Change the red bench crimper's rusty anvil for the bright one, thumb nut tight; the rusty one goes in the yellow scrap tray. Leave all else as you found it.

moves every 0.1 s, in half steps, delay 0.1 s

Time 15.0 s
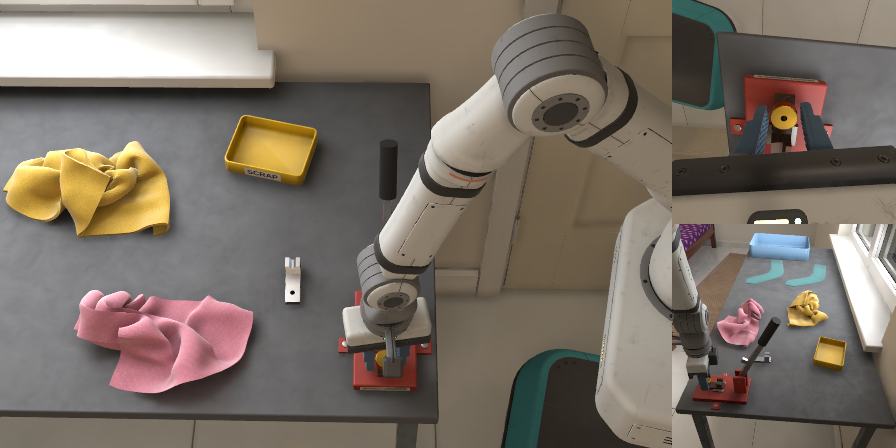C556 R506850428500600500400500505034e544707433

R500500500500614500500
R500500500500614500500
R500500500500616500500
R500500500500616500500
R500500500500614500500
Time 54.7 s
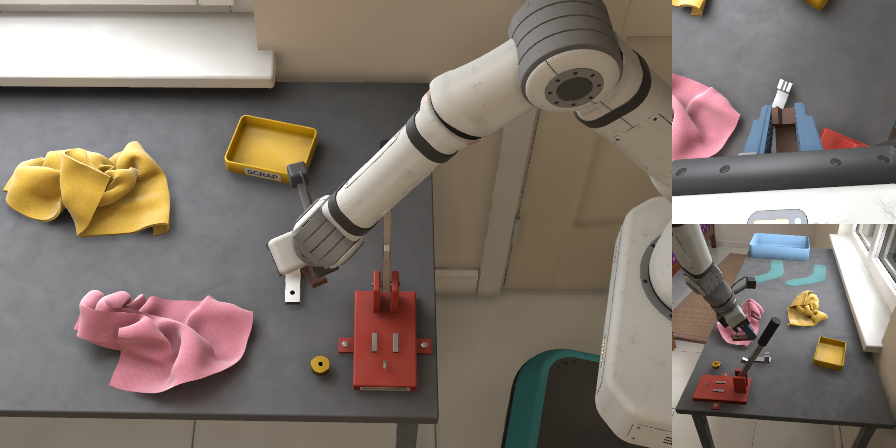C556 R474825464478589540588500548022e548703442

R458486602486474501500
R462494603488474503500
R464498605490474505500
R468506607494474506500
R468514607497472508500
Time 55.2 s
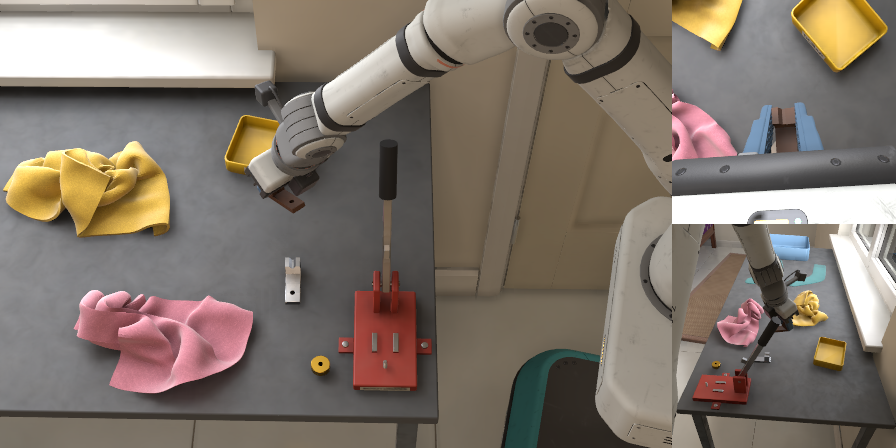C556 R465824491468591525574508567022e548705460

R470522607503472512500
R472530605509474517500
R480536600518476519500
R485540593524478520500
R490544581528480520500
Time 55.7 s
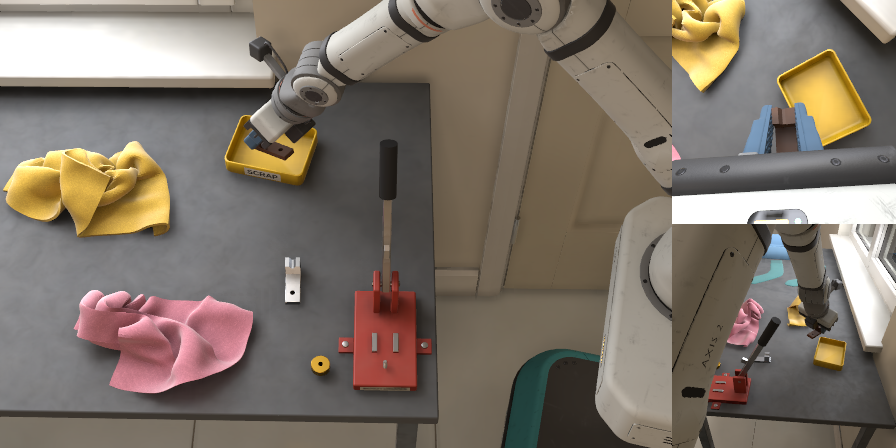C556 R458832518451583525556509582022e544715476

R497546566528482520500
R502546546523486514500
R504542526517492511500
R501526508508496505500
R502510500
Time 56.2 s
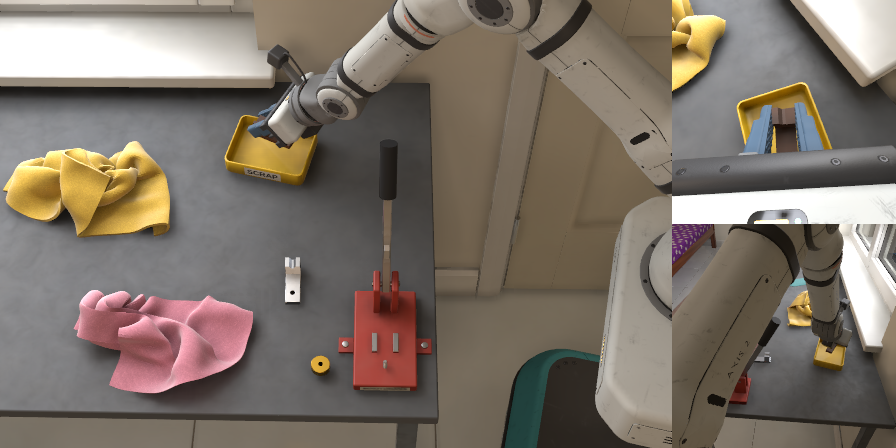C556 R458843529439572533547500588022e540724484

hold
hold
hold
hold
R494514500
R488528503
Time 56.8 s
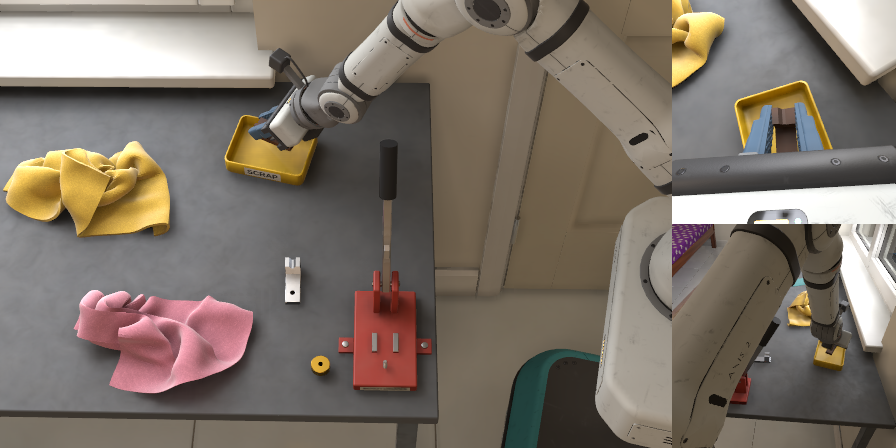C556 R458844529439572533547500588022e539725484

R490536503
R496532500
R502532500
R502528500
R502518500
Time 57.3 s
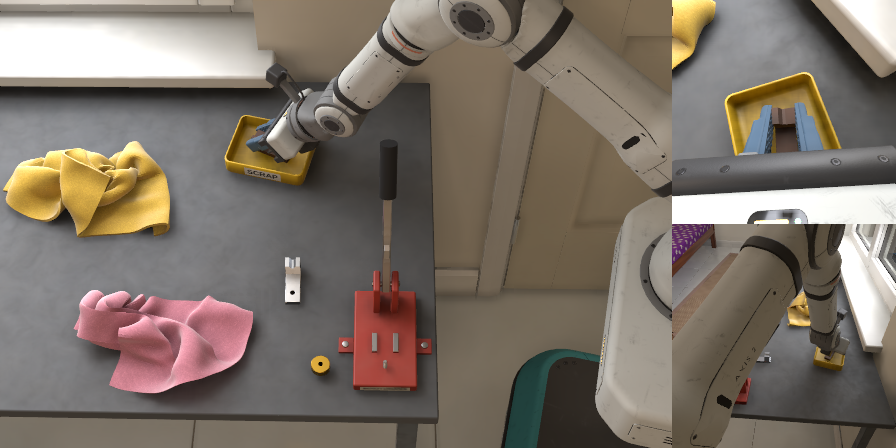C556 R456853529438572533547500588022e536732486

hold
hold
R500504500500500500515
hold
R500504500
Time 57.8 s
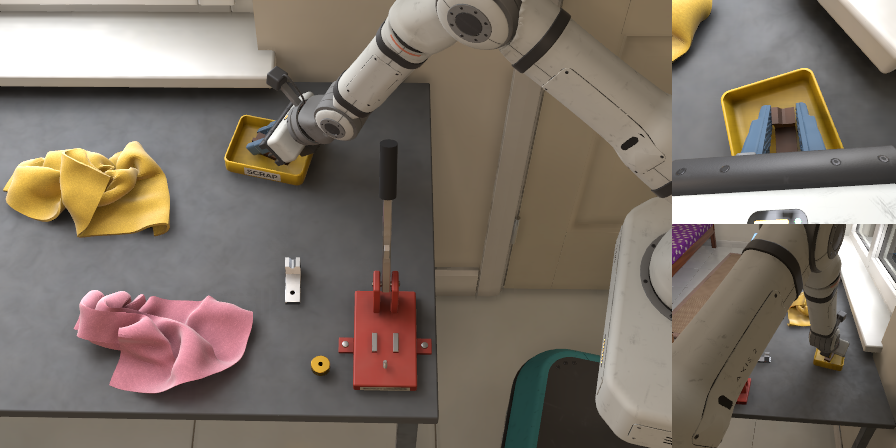C556 R456853529439572533547500588033e535733486

hold
hold
hold
R500472500
R498444498498502498500
R493428489487508493500
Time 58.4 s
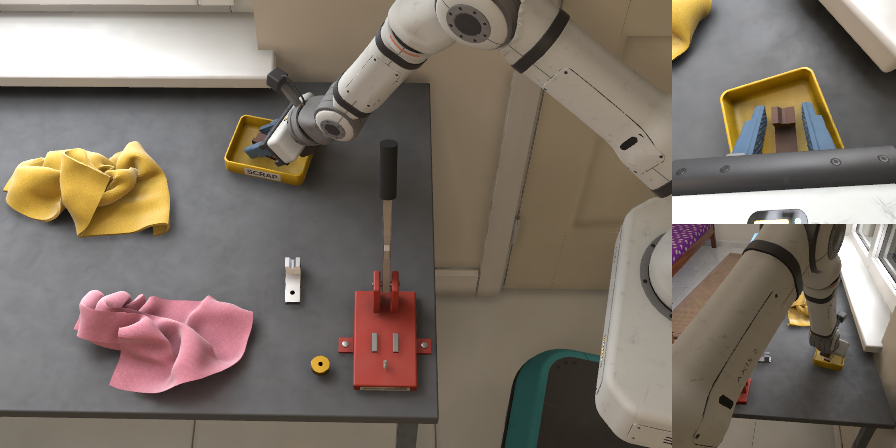C556 R456850529439572533547500588037e537729485

R490434475477514486500
R487444465473518482500
R490454455473520482503
R494462444477524482500
R497464436483528483506
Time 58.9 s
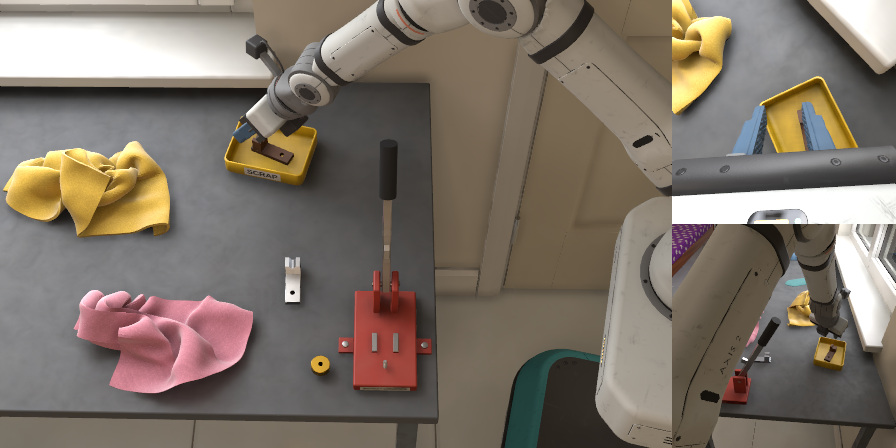C556 R454835521453585524560511579038e540719477

R502474428491532485500
R506482423497534488500
R512494419503534492500
R518502418508536493504
R528510418510536495500
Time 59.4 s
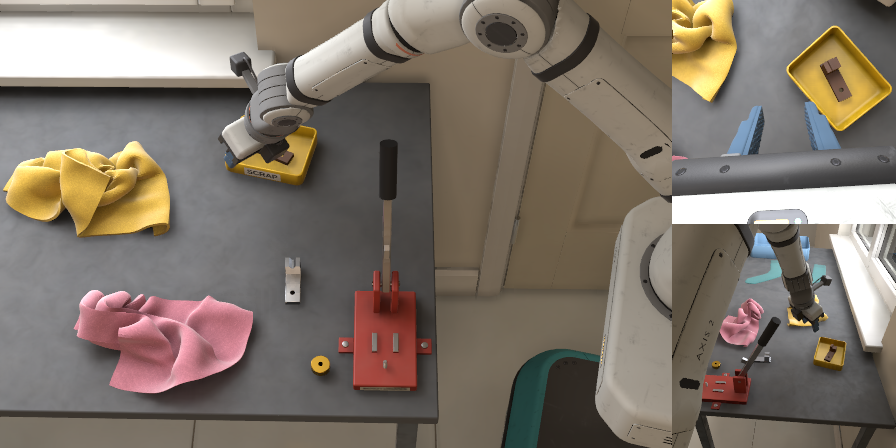C556 R455831502470590532581506558046e538715463

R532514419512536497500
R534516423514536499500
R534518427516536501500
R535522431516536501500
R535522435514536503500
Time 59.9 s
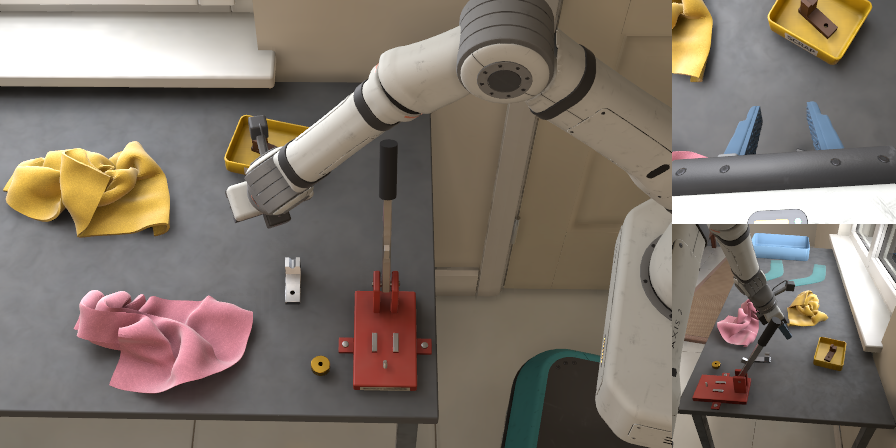C556 R463835482484585550595500530047e535717447

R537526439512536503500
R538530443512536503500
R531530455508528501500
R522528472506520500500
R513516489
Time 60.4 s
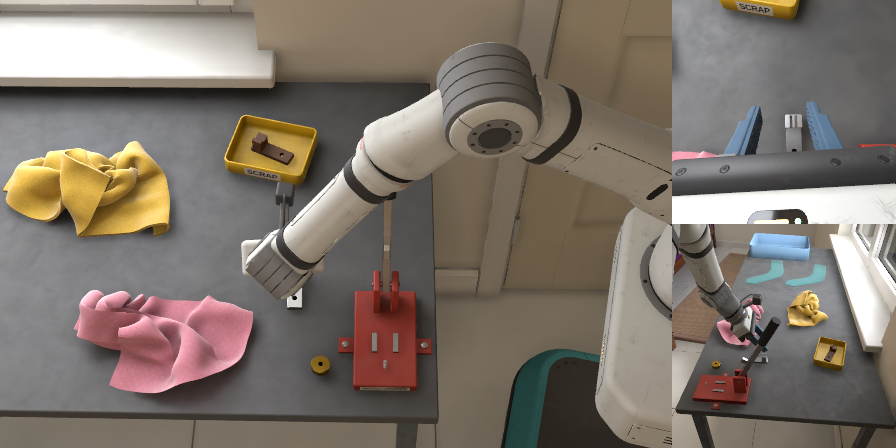C556 R472842467500579561600500500047e530723436

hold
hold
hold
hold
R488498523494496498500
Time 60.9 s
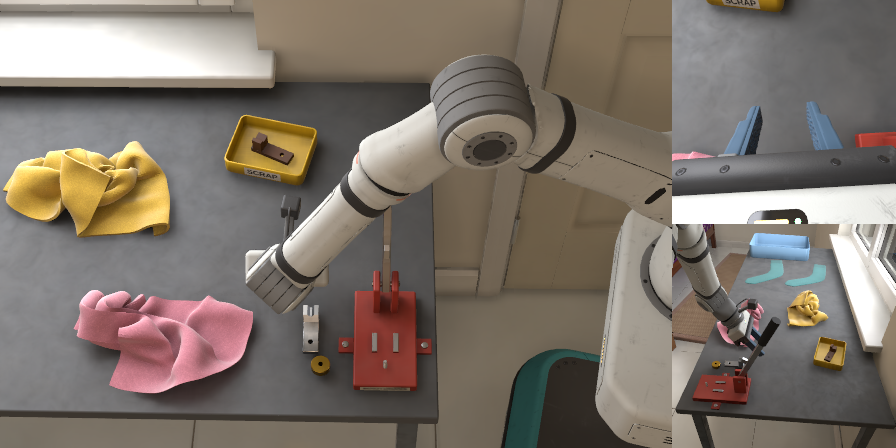C556 R473843467501579562600500499047e529724436

R476496548488490497497
R466488573484484497500
R461482585480480498500
R459480591478478498500
R463488589478476500500
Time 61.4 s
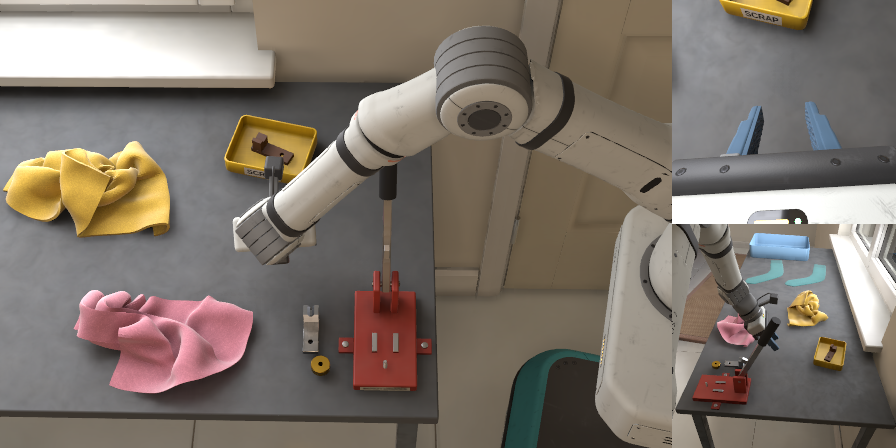C556 R465840485495587549599498513044e531722451

R473504566482480501500
R483514543488488501500
R492514521494494500500
hold
hold
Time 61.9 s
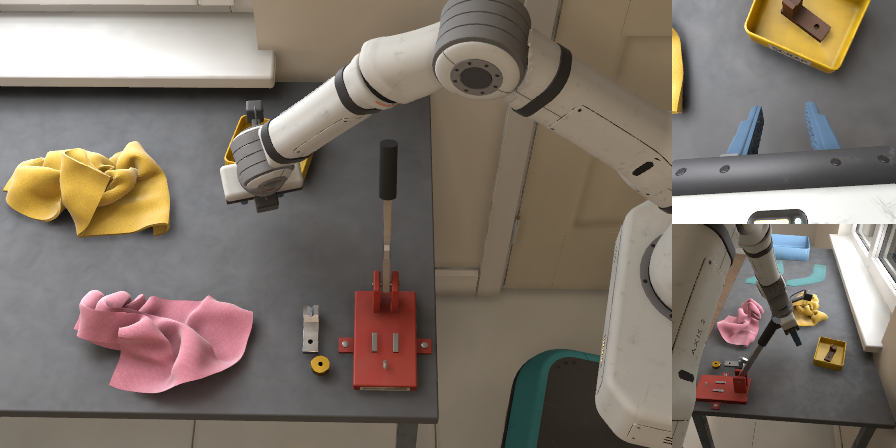C556 R460842495490592539597500524044e531723459

hold
R501500512500508500500
R502498526500516500500
R503494540500524500500
R504488546500530500500
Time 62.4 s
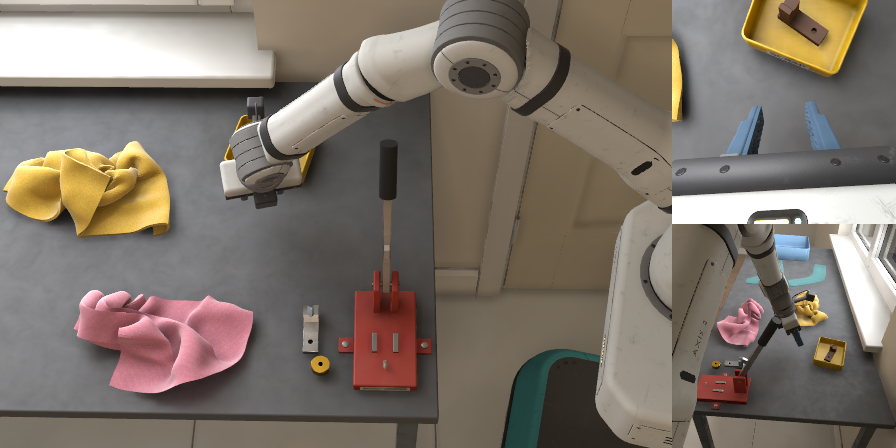C556 R461842499493591540599500516044e531725462

R506488550500534500500
R508490550502534500500
R508494546502532500500
R505498540500530500500
R504510532500522500500
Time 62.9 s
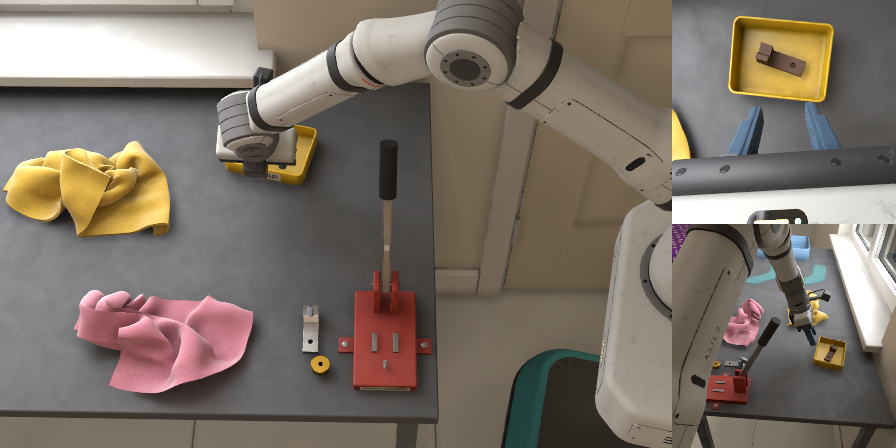C556 R462839511505591540599500487044e529729468

R504518522500514500500
R505514510
R502504504500502500500
hold
hold
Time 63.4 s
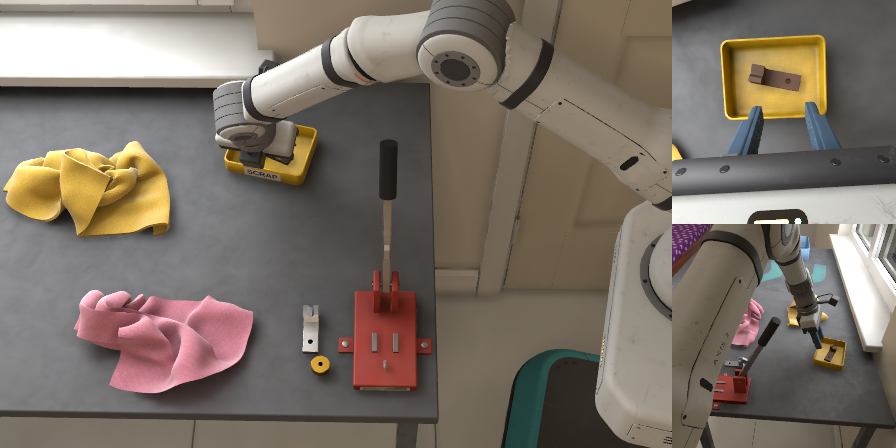C556 R463842515509591540598500478044e528732470

R500502502498492496500
R500502506493482492500
R501502510491472489500
R499500514489466491500
R497498514491462493500
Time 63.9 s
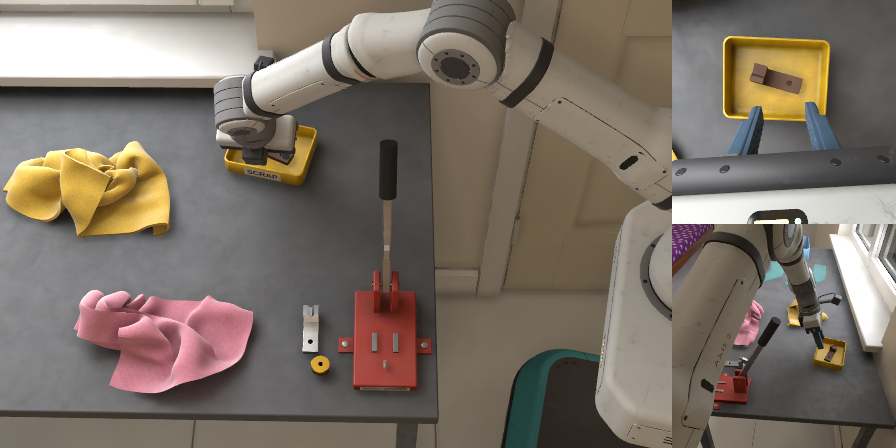C556 R463842516509593536600494493044e529732472

R495494516492462495500
R493492517494460498500
R491490517494460500500
R491490517496460502500
R489490515496460502500
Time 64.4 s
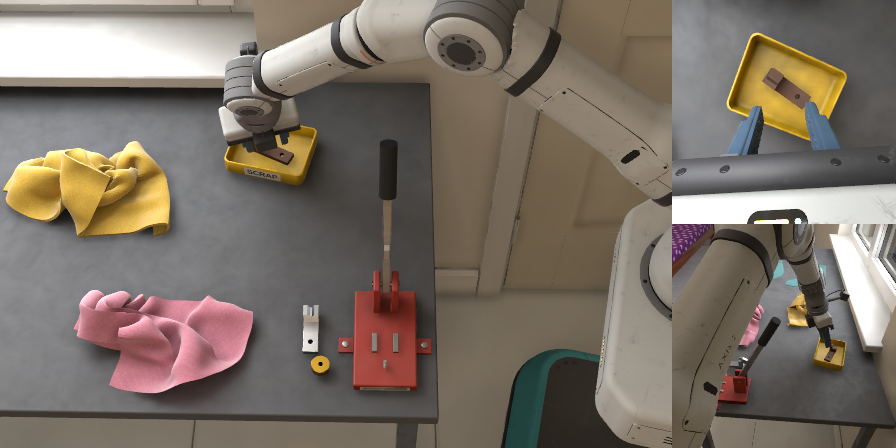C556 R461841521499595532596492528044e532729475

R489488513496460502500
R491488513496462502500
R491492513498462502500
R491494511498460502500
R491494511496460502500
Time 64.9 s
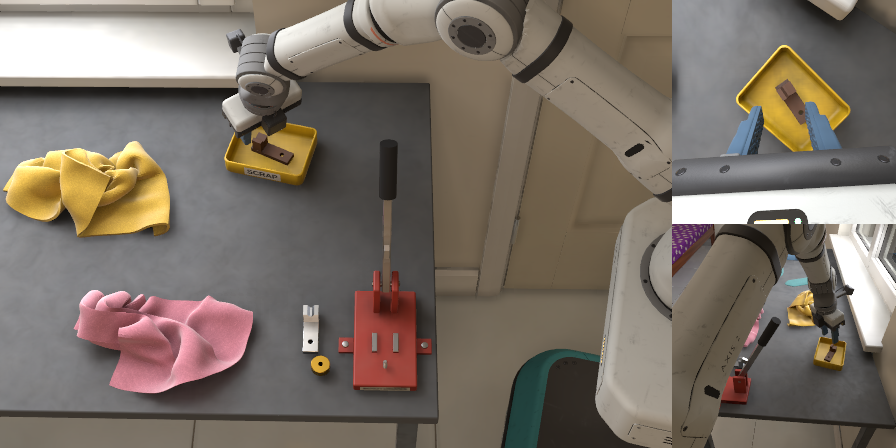C556 R459838524487595527580494560044e535727478

R493492511496460502500
R493494511498460502500
R493496511498460502500
R493496511498460502500
R491498511498460502500
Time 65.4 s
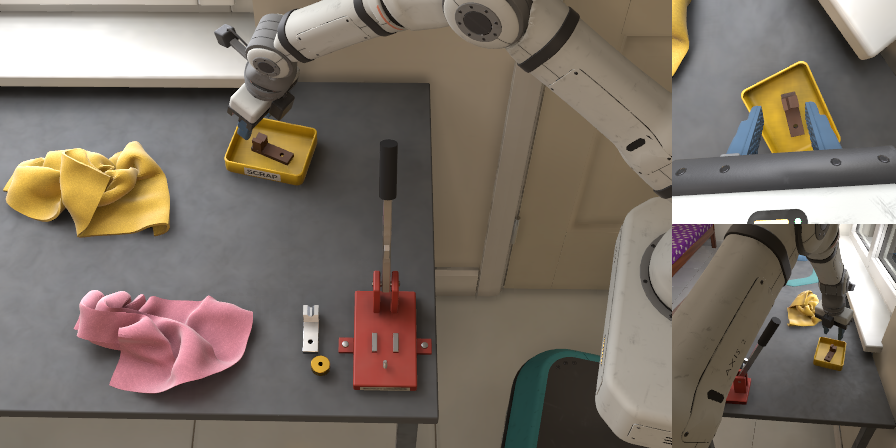C556 R457837527477596518553497584044e537727482

R493498511498460502500
R495500510498460502500
R497498510500460502500
R499500510500460502500
R501500508498458502500
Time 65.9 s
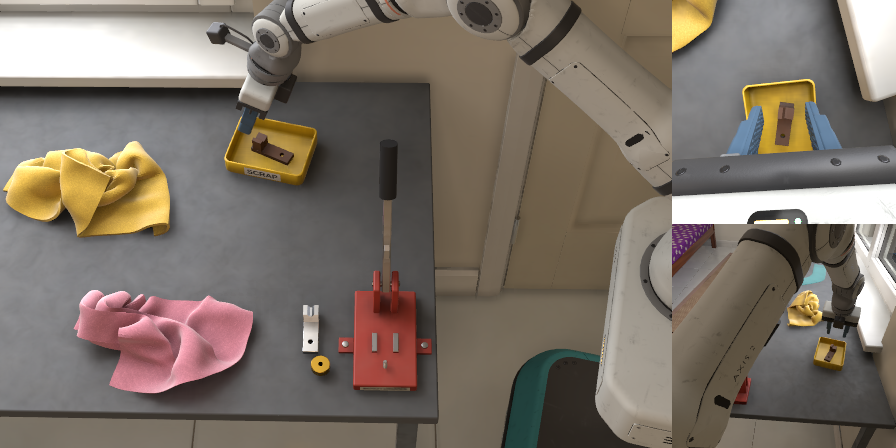C556 R455837530471595508520499598044e539728487

R501502508498458502500
R501500508498460502500
R500500504498460502500
R502500504498460502500
R504502504498460502500
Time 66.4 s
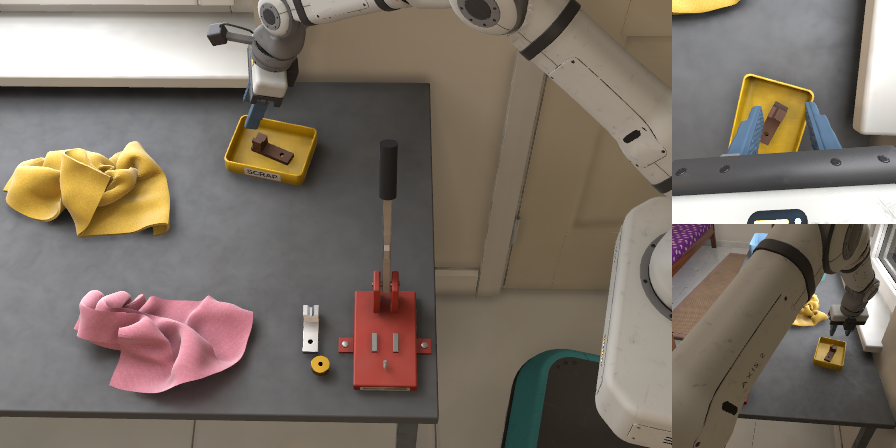C556 R455837531468595495484500599044e539732492

R502502504498460502500
R502502502498460504500
R504504502498460504500
R504502502498460504500
R504504502496460502500
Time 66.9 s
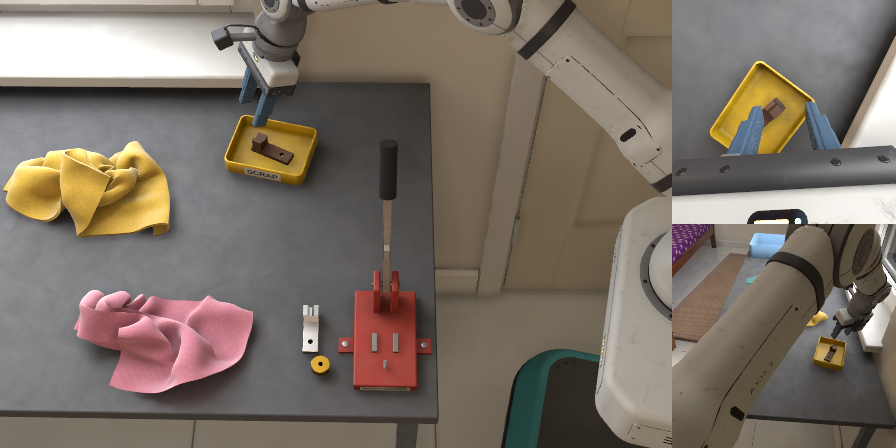C556 R456838532470594482450500586044e539737496

R504504502496462502500
R506504504496462504500
R508504501498460504500
R510508503498460504500
R510510501496462502500
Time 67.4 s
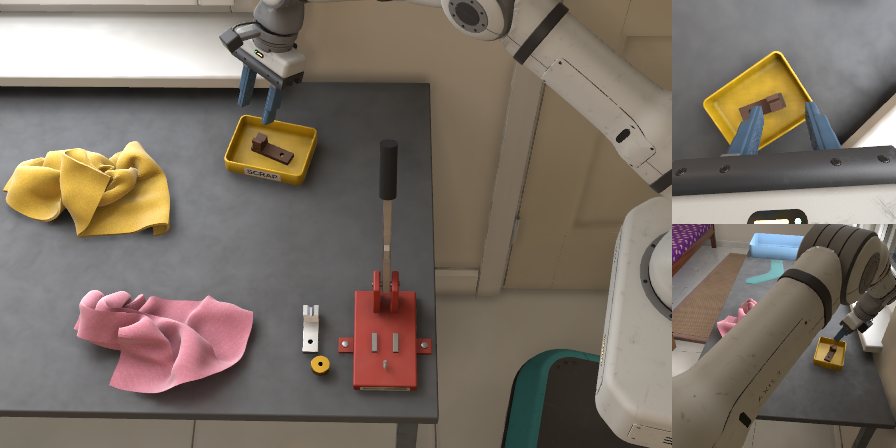C556 R458839532476592470422500563044e538744500

R508514501496470502500
R506514500498480502500
R504510498498490502500
hold
hold
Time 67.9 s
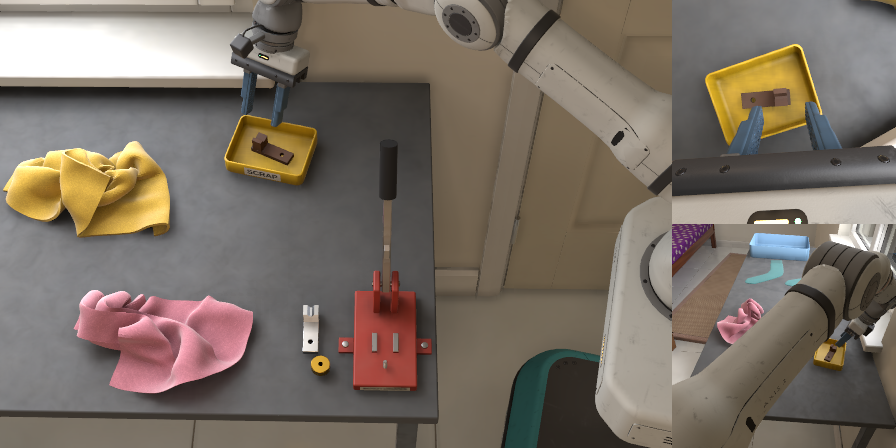C556 R459842532481591464411500546044e537750502

hold
R499502488502506494500
R500506474501514486500
R497506460503524482500
R495504456505530482500
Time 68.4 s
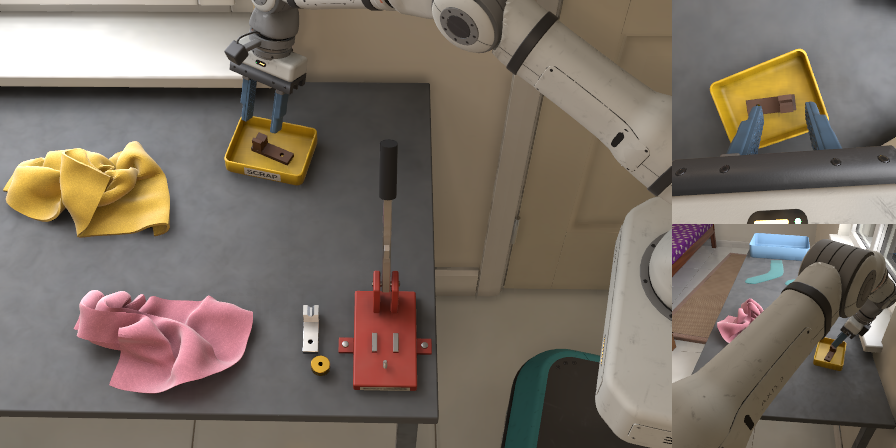C556 R459843528485593466416507555044e536748499

R492498452507534483500
R488494451507534487500
R486488451509536491500
R486484453510536495500
R488480453510538499500
